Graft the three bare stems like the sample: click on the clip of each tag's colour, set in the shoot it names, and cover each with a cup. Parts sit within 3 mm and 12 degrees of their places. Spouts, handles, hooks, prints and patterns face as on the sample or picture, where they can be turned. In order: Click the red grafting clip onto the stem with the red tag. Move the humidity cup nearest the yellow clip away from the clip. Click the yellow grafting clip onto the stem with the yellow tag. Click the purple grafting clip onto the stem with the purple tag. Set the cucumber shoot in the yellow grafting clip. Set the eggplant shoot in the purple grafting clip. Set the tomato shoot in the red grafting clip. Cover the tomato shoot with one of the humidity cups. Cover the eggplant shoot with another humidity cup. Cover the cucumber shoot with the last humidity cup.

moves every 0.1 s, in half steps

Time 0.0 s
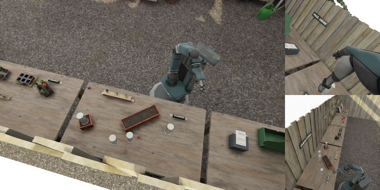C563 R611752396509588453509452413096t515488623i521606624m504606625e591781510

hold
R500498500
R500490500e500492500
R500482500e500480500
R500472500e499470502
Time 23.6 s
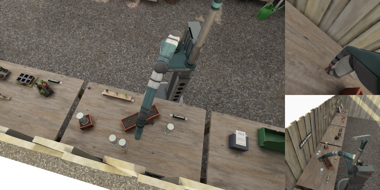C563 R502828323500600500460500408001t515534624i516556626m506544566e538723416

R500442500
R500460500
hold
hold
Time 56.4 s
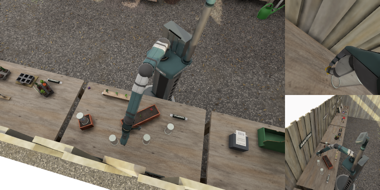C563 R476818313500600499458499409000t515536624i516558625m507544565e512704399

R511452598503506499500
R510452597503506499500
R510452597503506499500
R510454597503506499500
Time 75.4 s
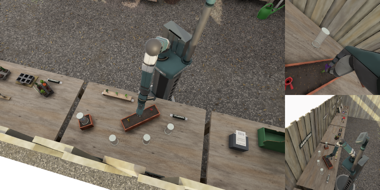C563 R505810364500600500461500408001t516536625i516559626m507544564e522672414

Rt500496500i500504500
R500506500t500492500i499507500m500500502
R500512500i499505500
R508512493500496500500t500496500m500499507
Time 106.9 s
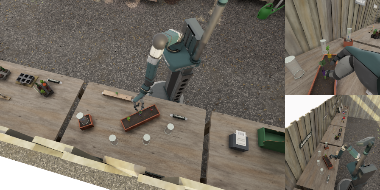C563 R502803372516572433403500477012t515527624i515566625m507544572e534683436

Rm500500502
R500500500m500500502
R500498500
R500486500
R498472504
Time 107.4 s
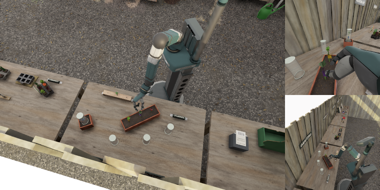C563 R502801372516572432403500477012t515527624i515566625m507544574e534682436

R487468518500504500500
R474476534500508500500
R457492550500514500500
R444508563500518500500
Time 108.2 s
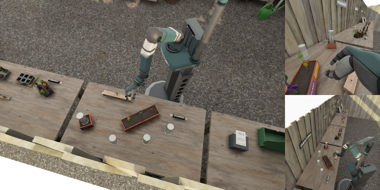C563 R482802395501572430400500499012t515527624i515566625m507544574e524680446

R432524578500522500500
R432524578500522500500
R432522578502522501500
R434524579502520501500
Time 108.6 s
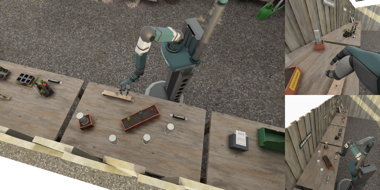C563 R468807411490572431401500514012t515527624i515566625m507544574e515684453

R434526579500522500500
R435528575500520500500
R442538567500518500500
R452548554500514500500
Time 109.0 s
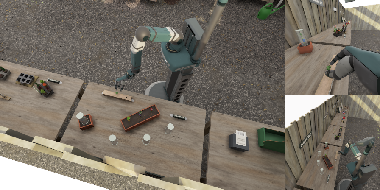C563 R456814425481572433404501527012t515527624i515566625m507544574e507690460

R472554533
R490552515
R497540505
R499524502499500502500
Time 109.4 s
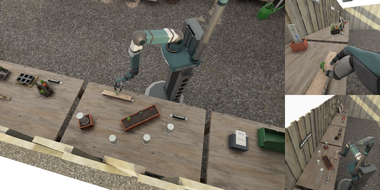C563 R453823427480572434404500530012t515527624i515566625m507544574e502700461

R499512502
R501504503500500500500
R499500502
hold
hold
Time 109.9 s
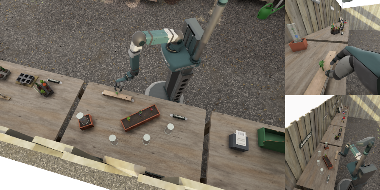C563 R453825428479572434405500530012t515527624i515566625m507544574e501702461

hold
R498508490500498500500t500502500i500498500
R494516481500496500500t500506499i501494499m500500498
R491520473500496500500t500502500i500498500m499500501
R492516471500496500500t500505499i501495499m500500499
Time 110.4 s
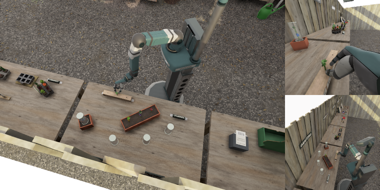C563 R452827424481572433404500528007t515531624i516562625m506543573e501704459

R495508475500496500500t500501500i500499500m500500501
R496504482t500504499i500496499m500500499
R497502492t500499500i500501500m500500501
Rt500498501i500503501
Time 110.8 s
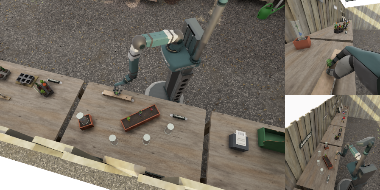C563 R451829420482572433403500526003t516534623i516560624m506543573e501706457

R500500500500500500500
hold
Rt500505500i500496500
Rt500506500i500495500
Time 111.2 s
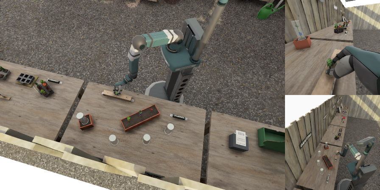C563 R451829420482572433403500526004t515533625i516561626m507544574e501706457

Rt500506500i500495500
Rt500505500i501495500
Rt500505500i501495500
Rt500502500i501494500
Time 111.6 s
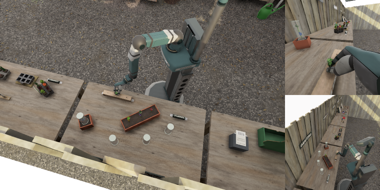C563 R451829420482572433403500526000t516538625i517555626m507544574e501706457

Rt500502499i500497499
Rt500506497i500495497m500500499
Rt500508497i501494497m500500497
Rt500511497i501493497
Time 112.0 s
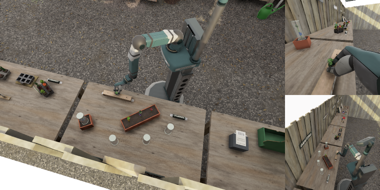C563 R451829420482572433403500526000t515539624i516554625m507544572e501706457

Rm500500497
R499498502t500508498m500500497
R499488502t501508498m500500497
R502478501
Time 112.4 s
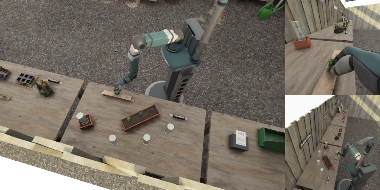C563 R451827420482572433403500526000t515540625i516554626m507544568e501705457

R512464495500498500500m500500497
R523456485500494500500
R546456471500490500500
R567462460500486500500m500501498
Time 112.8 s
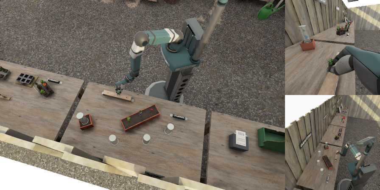C563 R458819417485572432402500521000t515540625i516554626m507544566e505697456

R581466454500482500500
R585470451500482500500
R584472448500480500500
R584472448500480500500
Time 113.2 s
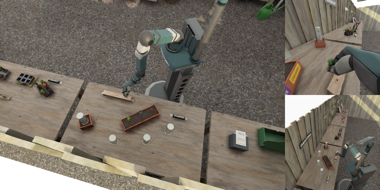C563 R475812407494572431400500508000t515540625i516554626m507545565e513690450

R587474447500480500500
R587474447498480499500
R587472447498478499500
R587472447500478500500
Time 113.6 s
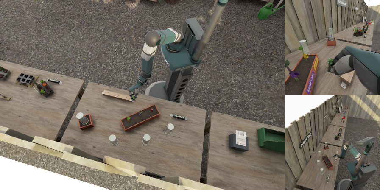C563 R493807397504572431400500493000t515541625i516554626m507545565e523684444

R587472447500478500500
R586474449501478498500
R587472447500478500500
R586472449500478500500
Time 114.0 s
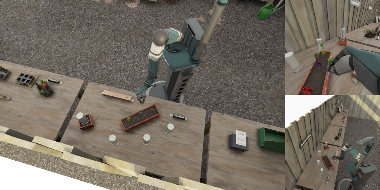C563 R510801386515572432403500477000t515541625i516554626m507545565e534679439

R585476451500478500500
R580482453500480500500
R567494460498482499500
R551502470498488499500
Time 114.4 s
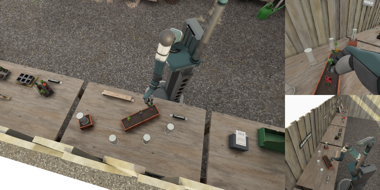C563 R525798378524572435406500465000t515541625i516554626m507545565e543676436

R530510484500492500500
R513514493
R504512497
hold
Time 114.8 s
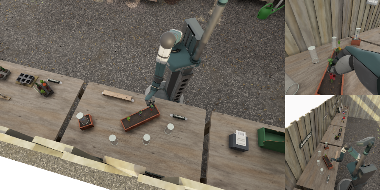C563 R528801376526572436407500462000t515541625i516554626m507545565e545678434

hold
hold
R501508503
R503516504
R501518503
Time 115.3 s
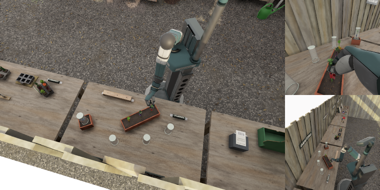C563 R528802377526572436407500462000t515541625i516554626m507545565e544679433

R499514502
R500510500
R500508500
hold
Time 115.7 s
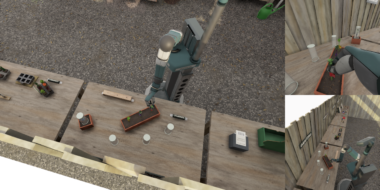C563 R528805377526572436407500462000t515541625i516554626m507545565e544682431

hold
hold
R502504501
R502508501
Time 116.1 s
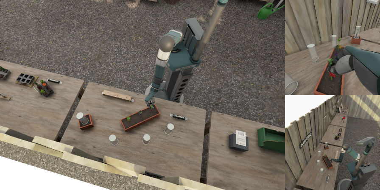C563 R528805377526572436407500462000t515541625i516554626m507545565e544682431

R500512500
R500516500
R502518501
R502516501
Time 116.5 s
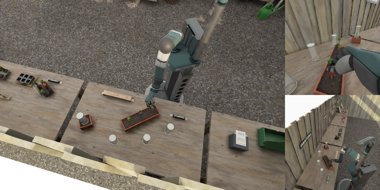C563 R528807377526572435407499462000t516541625i516554626m507545565e543684430

R500514500
hold
R499508502t498506498i501492498
hold
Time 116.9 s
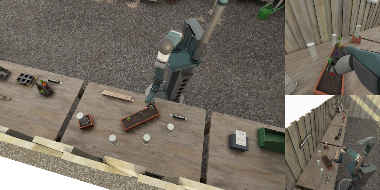C563 R528808377526572435407499462000t517541625i516554626m507545564e543685429

hold
R502508501
Rt499505498i501494498
R502502501t499502499i500498499
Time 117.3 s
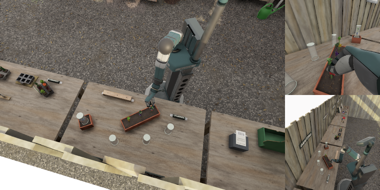C563 R528808377526572435407499462000t517540624i516554626m507545564e543685429

R502498501t500499500i500501500
R500498500t500497500i500503500
R500498500t500495500i499505500
R500496500t500487500i499513499m500500502
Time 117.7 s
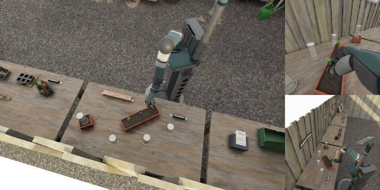C563 R528808377526572436407500462000t516536625i516558626m507545565e543684429

R499496502t499490500i499511499m500497505
R496496512500502500500t499494500i499506500m500498505
R493492523500504500500i500501500m500500503
R488484532500506500500m500500502
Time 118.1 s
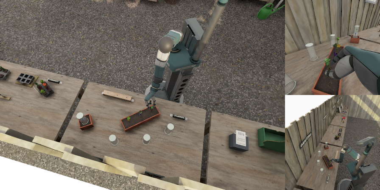C563 R527806380525572435407500464012t515528625i515566625m507543570e542683430

R486476533500506500500m500500502
R490482524m500500502
R496494512500502500500m500500502
Rm500500502
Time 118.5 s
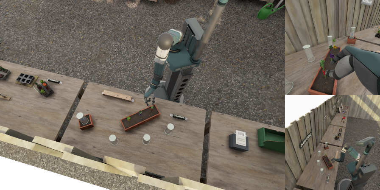C563 R526803384523572435406500466012t515528625i515566625m507543572e541680433

Rm499500502
Rm499501502
R500498500
R500496500m500501501
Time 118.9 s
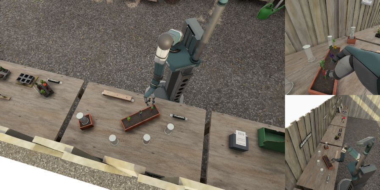C563 R526803384523572435406500466012t515528625i515566625m506543574e541680433

R499484502
R499470502
R500460500502498501500
R504454493504496502500
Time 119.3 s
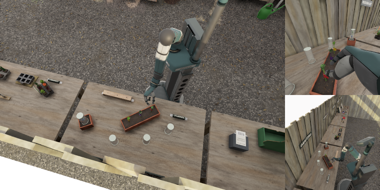C563 R526797384523573435406499466012t515528625i515566625m506543574e543675437

R508450484508490506500
R512448477511486510500
R512452477513484511500
R512460477511484510500
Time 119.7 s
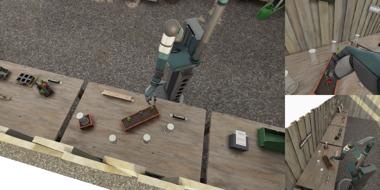C563 R528787380524579443410496457012t515528625i515566625m506543574e549665445

R510472480509488509500
R507484486506490505500
R505492494
hold
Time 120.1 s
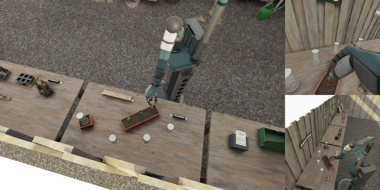C563 R529784377525582448413495451012t515528625i515566625m506543574e552662448

hold
hold
B501500502
R500500500 B507500511
B519500528
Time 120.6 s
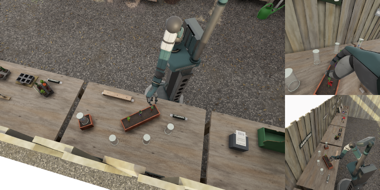C563 R530784376525582448414495450012t515528625i515566625m506543574e552662447

R499502497 B531501547
B538502559
B538502560
B533502550
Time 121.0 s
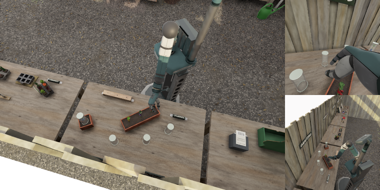C563 R535784363533582453422495437012t515528625i515566625m506543574e546662438

B522501534
hold
R501498503
hold
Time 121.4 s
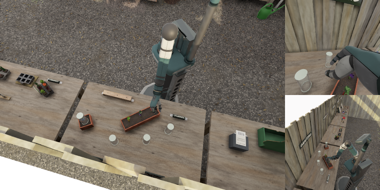C563 R538784360535582454425495434012t515528625i515566625m506543574e545662433

hold
hold
hold
hold
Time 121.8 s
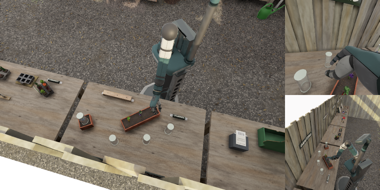C563 R537784360535582454425495434012t515528625i515566625m506543574e545662434

hold
hold
R504502496503496504500t500498500i500502500
R512506490505490507500t500486500i500514500
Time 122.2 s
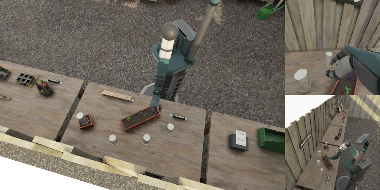C563 R538785359535583456426495433014t515526625i516568625m506544574e545662434

R520510483507484513500t500475500i500525500
R525512477508480515500
R530514472512476517500
R532514471512474520500
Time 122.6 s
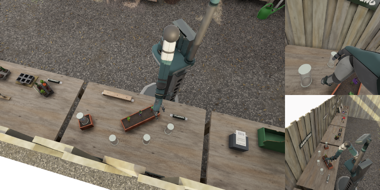C563 R543788355531589467438493422049t515503625i515591625m506544574e547663431

R534516472512472520500
R535516471511470519500t500499500
R535516471511470519500
R537516471511470519500
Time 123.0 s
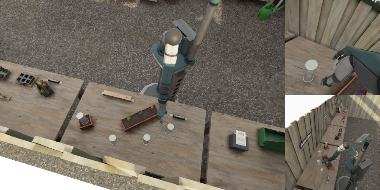C563 R550792349523595481457492410051t515502625i515591625m506544574e550666427

R537516471511470519500
R535518471509470518500
R535518471509470518500
R534518472509470518500
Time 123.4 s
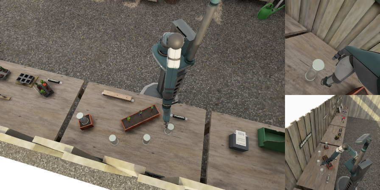C563 R556796344513599492479495402051t515502625i515591625m506544574e553670423

R536516473509470518500
R532518476508472515500
R529516479507478513500
R521514484504482509500
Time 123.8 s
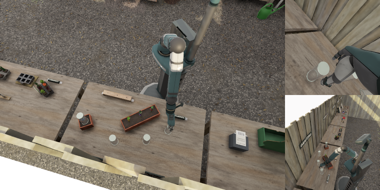C563 R562799339503600499497499400051t515502625i515591625m506544574e557674419

R514510489503488508500
R509508496500492504500
R505504498
R503502499500498500500
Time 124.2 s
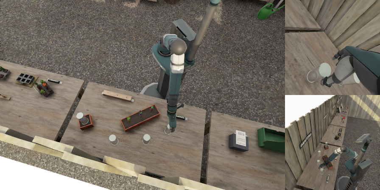C563 R564801338500600500502500400051t515502625i515591625m506544574e558676418

hold
hold
hold
R500512500t500504500i500496500
R500524500
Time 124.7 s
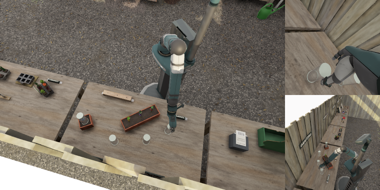C563 R564801338500600500502500400050t515503625i516591625m506544574e558677417

R500532500t500504500
R500532500500500500500i500496500m500500499
R499530502i500499500m501500500
R499526502t500503500i500496500m500500499
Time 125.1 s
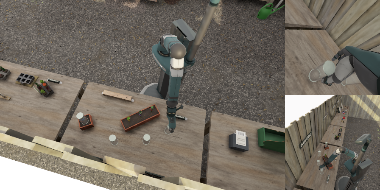C563 R564808338500600500502500400044t515506625i516586625m506544574e558681414

R500518500t500501500i500501500m500500501
R500510500
Rt500499500
hold
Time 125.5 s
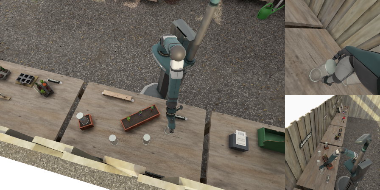C563 R564811338500600500502500400043t515507625i516587625m506544575e558683413

hold
Rt500504500i500495500
hold
Ri500495500
Rt500503500i500495500
